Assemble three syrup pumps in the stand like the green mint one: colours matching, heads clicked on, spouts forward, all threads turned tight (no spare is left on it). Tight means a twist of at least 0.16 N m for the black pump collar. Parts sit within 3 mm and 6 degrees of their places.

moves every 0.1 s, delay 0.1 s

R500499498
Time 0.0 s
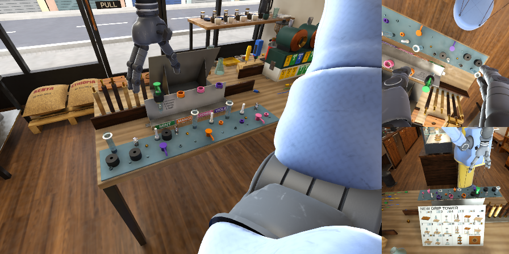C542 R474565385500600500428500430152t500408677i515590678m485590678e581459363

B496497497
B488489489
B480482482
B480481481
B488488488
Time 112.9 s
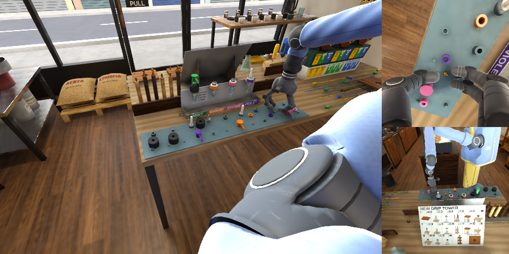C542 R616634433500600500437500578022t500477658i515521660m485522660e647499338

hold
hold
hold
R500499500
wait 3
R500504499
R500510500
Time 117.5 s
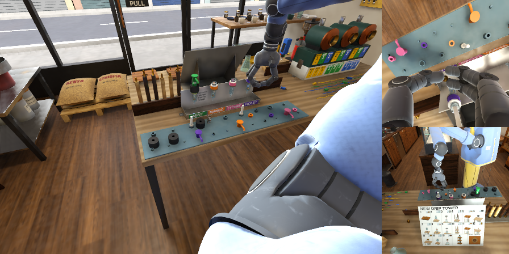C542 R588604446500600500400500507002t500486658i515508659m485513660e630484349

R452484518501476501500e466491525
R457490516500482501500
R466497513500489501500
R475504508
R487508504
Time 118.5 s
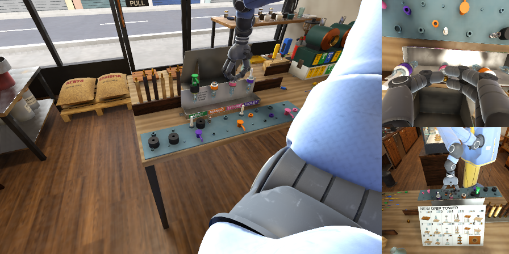C542 R561602457500600500406500467001t500486658i515507659m485513660e611481363

hold
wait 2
R500499498t500501500m500497499
Rt500501500m500499500
Rt500499500i500502500m500501500
R500497498t500497500i500503500m500503500
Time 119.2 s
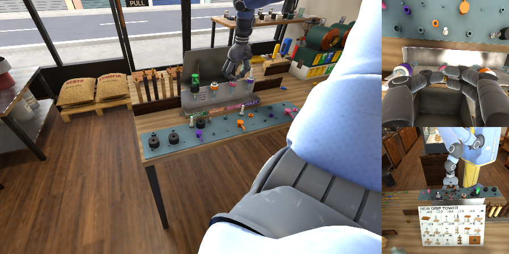C542 R561603457500600500405500467002t500486659i515507659m485513661e612481363

R501493494t500496500i500505500m500504500
R502489488500498500500t500493500i500511501m500507500
R501487476500489500500t500491500i500514501m500509500
R498488465500478500500
R493492458500467501500
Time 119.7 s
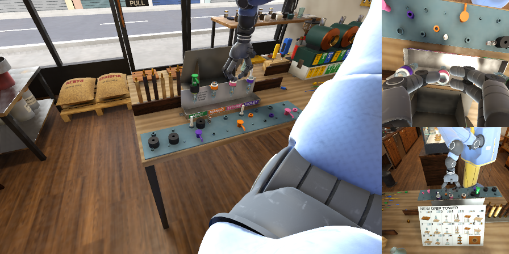C542 R561599450500600500409500458022t500477659i515520660m485522660e614478359

R488496457500461501500
R484501460499458500500e498484486
R482503463499457500500e492484490
R480505467499457500500e491487494
R480506469499458501500e491489497
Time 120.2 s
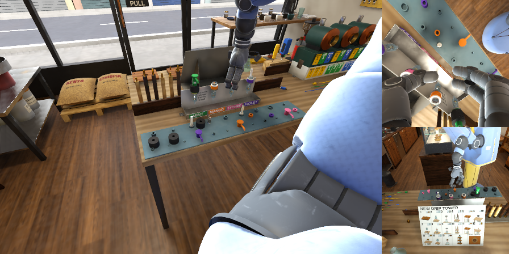C542 R554599430500600499460499408027t500474659i515524660m485524661e616469349

R480508471498458501500e489491501
R478510472499457500500
R476513474499457500500
R475515477499458500500
R473519480499457500500
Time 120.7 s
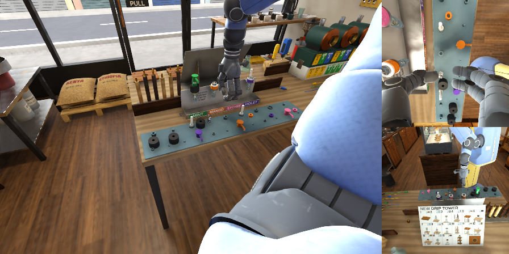C542 R542605417502600497536497407027t500474659i515524660m485524661e609463348

R472523484499458500500
R472529491499461500500e471505526
R474533499500465500500e469510530
R479531507500477501500e476515529
R486526511500489501500
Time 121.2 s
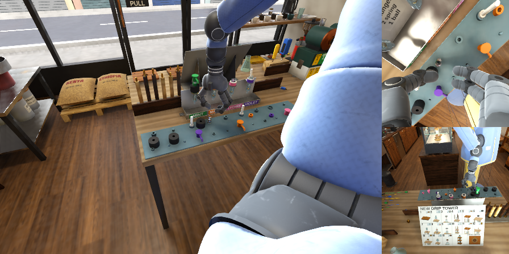C542 R529621412505600498588495452027t500474659i515524660m485524661e594462359

R494518509
R498511504
R500505500
hold
hold
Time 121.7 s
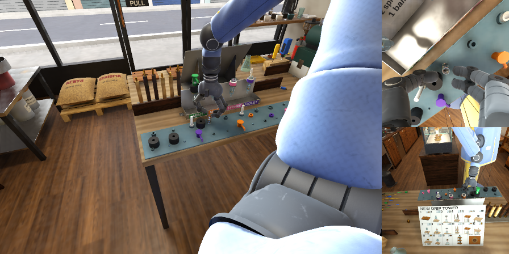C542 R526628416504600498590495456027t500474659i515524660m485524661e589468367

hold
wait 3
R499507499
R499516500
R500519501
R500515500
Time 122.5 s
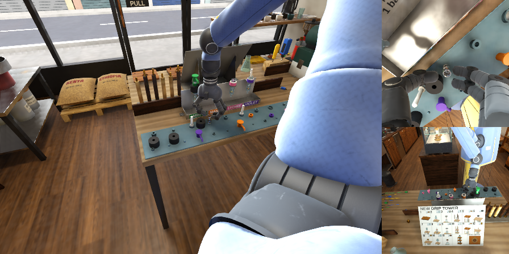C542 R526633416504600498590495456027t500474659i515524660m485524661e588470369

R500507498
R500501498
hold
hold
hold
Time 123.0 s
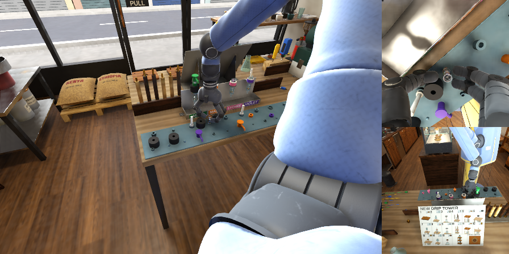C542 R526636416504600498590495456027t500474659i515524660m485524661e588473372

Rt500506500i500495500m500494500
hold
Rt500505500i500495500m500494500
Rt500503500i500495500m500494500
Rt500503500i500495500m500494500
Rt500503500i500495500m500494500
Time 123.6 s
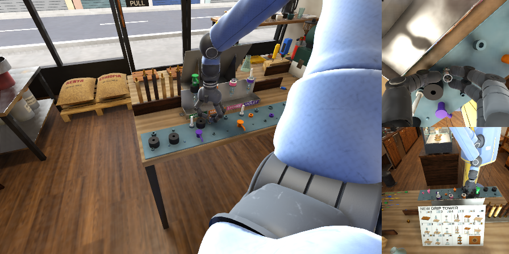C542 R526636416504600498590495456013t500481659i515517660m485516661e588473371

Rt500504500i500495500m500494500
Rt500499500i500500499m500494500
Rt500500499i500499499m500499499
Rt500502498i500498499m500498498
Rm500499498
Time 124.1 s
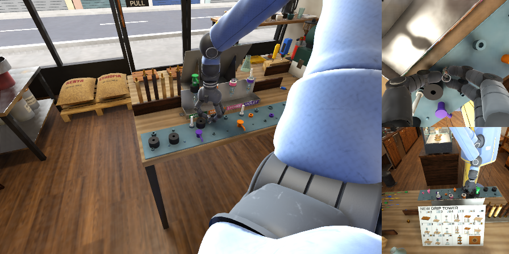C542 R526636416504600498590495456009t500482659i515514660m485511661e588473371

Rt500503499
R500495498
R500488498i500498499m500498499
R501480496
R503475492500502500500
